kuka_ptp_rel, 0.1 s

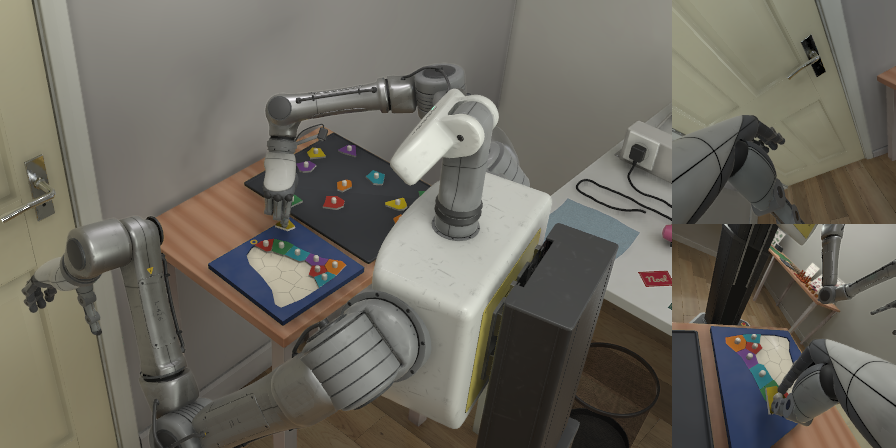R joints 55 66 -61 90 119 -77 -90, 574 -341 73, 1 0 -100, -43 90 0, 1, tips 16 38 135, 17 63 136, 7 47 77, -11 44 68. L joints 37 12 -6 118 9 -116 20, 635 226 224, 0 0 -100, -100 0 0, 104, tips 9 10 133, 25 -112 135, 6 -113 135, -11 -113 131. Torso joints 739. Base. Camera -297 971 1341, 38 -68 -63, -86 -51 3

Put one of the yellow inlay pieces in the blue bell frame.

R: PTP_REL {A1 1.40, A2 -3.63, A3 -0.53, A4 -2.30, A5 -1.32, A6 -3.02, A7 -2.89}
R: GRIP(0.0)
